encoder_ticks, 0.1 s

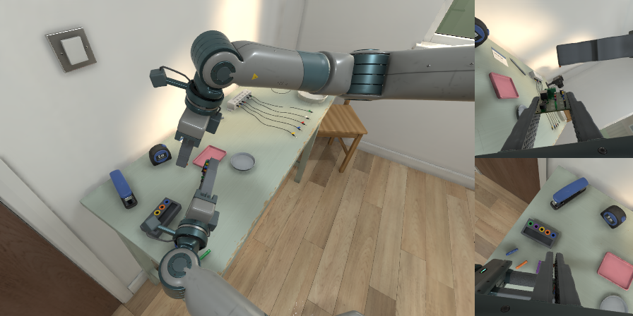R joints 68 16 -65 80 -126 86 30, 761 -34 1011, 32 14 -94, 43 -90 1, 4. L joints 23 -9 0 73 79 -63 166, 716 -82 960, 42 -91 0, -31 -14 94, 44. Torso joints 822. Camera 453 230 1390, 37 -62 -69, -85 -53 3
2819,2230,1312,2958,616,3024,2387,4,2310,1944,2051,2875,2943,1334,3939,44,822

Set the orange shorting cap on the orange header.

2814,2237,1312,2972,615,3026,2392,0,2310,1944,2051,2874,2944,1334,3938,34,822
